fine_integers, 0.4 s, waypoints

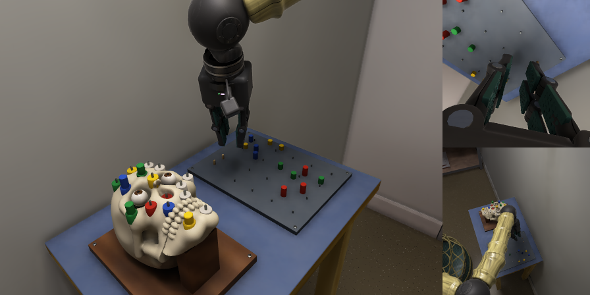R 679 -66 105, 19 -21 -96, 74 67 0, 23. Camera 240 244 414, 71 -46 -54, -57 -82 -5
67928,-6638,10472,11699,26239,-1679,2300

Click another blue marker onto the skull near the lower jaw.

70343,-14622,5449,9725,25455,-2263,2300
